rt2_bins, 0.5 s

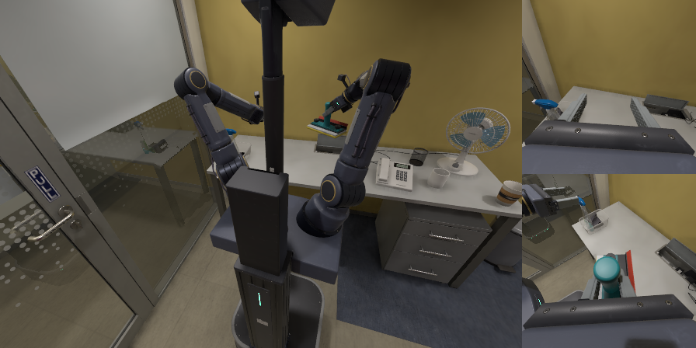R 510 -90 1224, 31 63 -71, 89 -46 -1, 30. L 539 251 1197, 94 20 -28, 21 -98 0, 80. Base. Camera -542 -175 1607, 75 32 -58, 36 -93 -6

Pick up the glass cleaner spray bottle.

0 128 130 128 127 128 128 255 128 129 128 128 128 128 69 152 225 167
